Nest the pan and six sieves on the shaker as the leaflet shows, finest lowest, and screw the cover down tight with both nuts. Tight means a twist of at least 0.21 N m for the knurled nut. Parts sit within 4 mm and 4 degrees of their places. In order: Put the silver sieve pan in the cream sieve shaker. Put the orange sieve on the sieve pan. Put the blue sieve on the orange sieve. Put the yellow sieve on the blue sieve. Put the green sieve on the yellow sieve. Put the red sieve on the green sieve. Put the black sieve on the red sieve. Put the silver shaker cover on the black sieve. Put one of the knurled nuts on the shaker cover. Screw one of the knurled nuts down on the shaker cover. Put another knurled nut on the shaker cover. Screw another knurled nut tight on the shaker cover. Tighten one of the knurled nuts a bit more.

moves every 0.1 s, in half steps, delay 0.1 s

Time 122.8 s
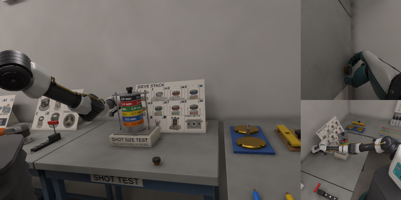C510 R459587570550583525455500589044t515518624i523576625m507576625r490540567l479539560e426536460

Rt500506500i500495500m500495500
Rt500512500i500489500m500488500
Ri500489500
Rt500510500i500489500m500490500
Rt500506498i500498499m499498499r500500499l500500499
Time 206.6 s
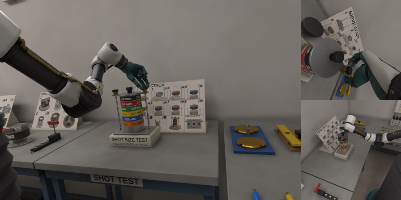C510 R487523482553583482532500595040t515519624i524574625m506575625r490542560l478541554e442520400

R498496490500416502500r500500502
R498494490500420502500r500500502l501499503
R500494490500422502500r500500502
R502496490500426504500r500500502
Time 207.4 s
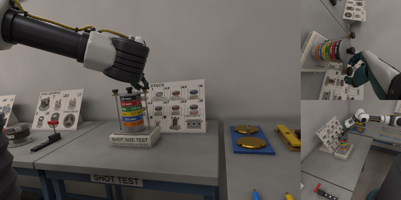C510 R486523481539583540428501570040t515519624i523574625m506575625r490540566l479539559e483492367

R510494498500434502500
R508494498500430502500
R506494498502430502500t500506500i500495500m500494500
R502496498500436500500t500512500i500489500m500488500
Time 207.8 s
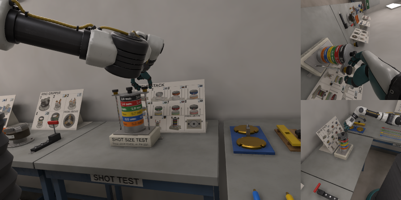C510 R488523481517583553404500530040t515519624i523574625m506575625r490540566l479539559e481492375

R502498498500442500500t500511500i500489500m500488500
R498498498498458500500t500502499i501500500m500499499
R496498498498480500500t501510497i499496498m500497497r500500498l500500498
R498498496t502523492i498491497m499492495r500500497l501500497
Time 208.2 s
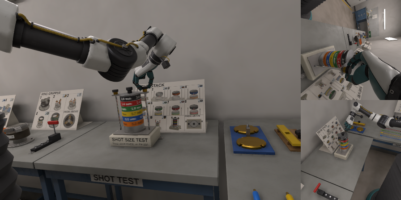C510 R488523481493582557401499489025t516526625i524567626m506566626r490540566l479539559e472492394

Rt502528490i498488496m499489495
Rr500500497l501501497
R494496496498498498500t502528490i499486496m500487496r500500497
R494496496498496498500l500500498
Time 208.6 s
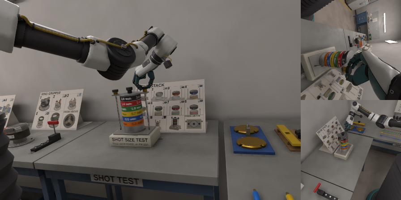C510 R488523481492582556401499487022t516528623i523567625m506565624r490540563l479539556e471491396

R496498496500510500500r500501497l500500498
R496498496500532500500l500501498
R494498496498548500500
R492498496498560500500m499488495r500501498l500501498
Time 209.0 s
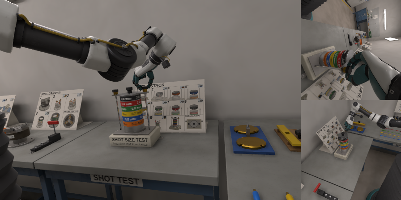C510 R488523481497583556400500495022t515528624i524566625m506564625r490541559l479540553e473493391

R492498498500568500500
R490498500500572500500
R490498500500572500500t504529489r500501499l500501499
R490498502500568500500
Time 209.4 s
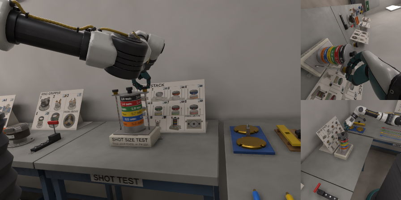C510 R487523481522583551408500540022t514528624i524566625m505564624r490541557l478541551e482491373

R490498502500566500500
R490498504502566498500
R492498504502568498500
R492498506502574498500
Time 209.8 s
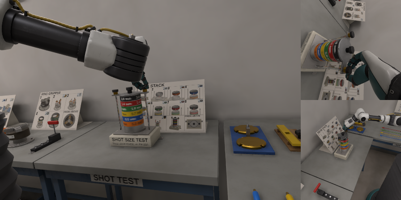C510 R487523481543583535436500577022t514528624i524566625m505564624r490542556l478542551e481496369

R494498506500576500500
R496498508500580500500
R498498508500586498500
R498498508498590498500
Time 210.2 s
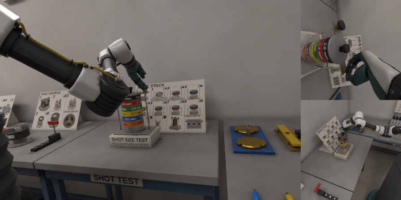C510 R487523482554583509484499599022t515528624i524566625m505564624r490542556l478542551e462517383

R500500508498592498500
R500500508498592498500
R502498506498590498500
R502498504500582498500
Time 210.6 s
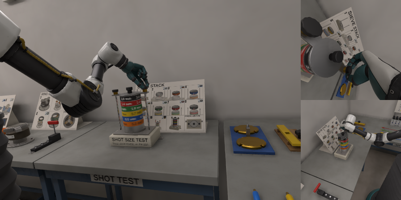C510 R487523482549583474546500589022t514528624i524566625m505564624r490542556l478542551e438518405

R502498504500574498500t504525492i498489497m500490496r500501499
R500498502500548498500t502511498i499495499m500496499
R498498498500514498500t500499500i500501500m500501500r500499500
R494498496500478498500t500498500i501503500m500503500r500499501
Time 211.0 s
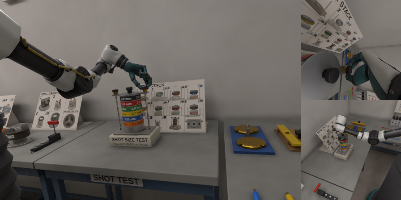C510 R487523483531583454583500556023t514527624i523566625m505565624r490543556l478542551e430505418

R492498494500450498500t500496499i501505500m500504500
R492496490500430500500t501492499i500509500m500508500r500499502l500499503
R495494488500420500500t501493500i500505500m501508500r500499506
R497494488500412500500t501496500m501504500l501498506
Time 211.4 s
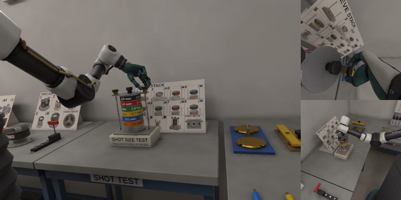C510 R487523483544583465562500578033t514522624i524572625m505570625r490542557l478542551e434515410

R497496488502410500500t500500501l500499503
R498496490502414500500r500500502l500500503
R498496490500416500500r500500502l500500502
R498494490500420502500m500500501
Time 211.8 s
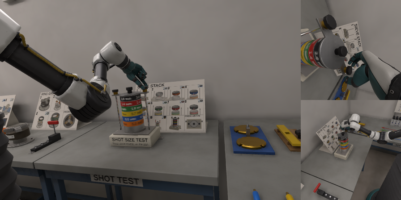C510 R487523482557582498504500600040t515519624i524574625m506574625r490541563l478540556e452521390

R498494490500422504500r500500502
R500496490500424504500l501500501
R502496492500430504500
R506494494502434502500
